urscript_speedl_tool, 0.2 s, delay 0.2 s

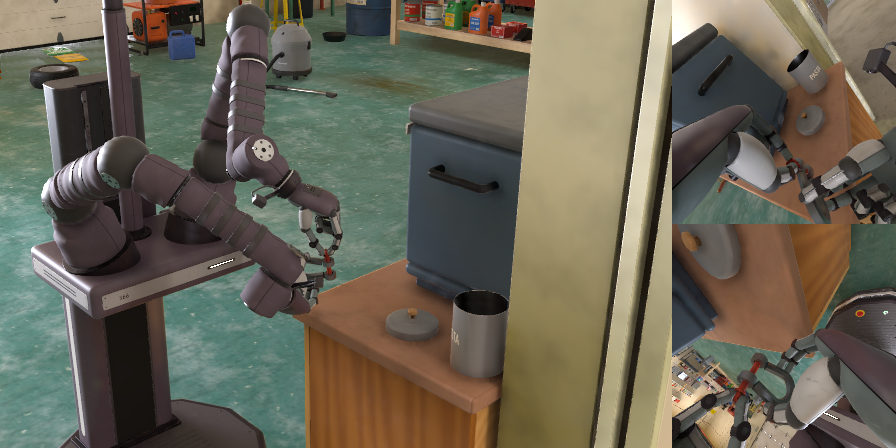R -57 816 1729, 18 -20 96, 17 97 17, 49, tips 16 10 140, 23 73 141, 6 74 141, -9 36 58, -23 36 52. L -19 763 1718, 19 98 12, -96 15 23, 0, tips 15 -32 140, 16 -50 140, 7 -38 65, -10 -37 58, -23 -35 52. Camera 912, 0 38 93, 100 0 0

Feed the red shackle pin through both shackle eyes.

speedl(in_tool([0.000, 0.000, 0.000, 0.00, 0.00, 0.00]), a=5) # right
rq_move(179) # right
set_thumb([0.000, 0.000, 0.000]) # right
set_index([0.000, 0.000, 0.000]) # right
set_middle([0.000, 0.000, 0.000]) # right
set_ring([0.000, 0.000, 0.000]) # right
set_little([0.000, 0.000, 0.000]) # right
speedl(in_tool([-0.003, -0.003, 0.001, 0.02, -0.08, -0.74]), a=5) # left
rq_move(255) # left
set_thumb([0.000, 0.000, 0.000]) # left
set_index([0.000, 0.000, 0.000]) # left
set_middle([0.000, 0.000, 0.000]) # left
set_ring([0.000, 0.000, 0.000]) # left
set_little([0.000, 0.000, 0.000]) # left
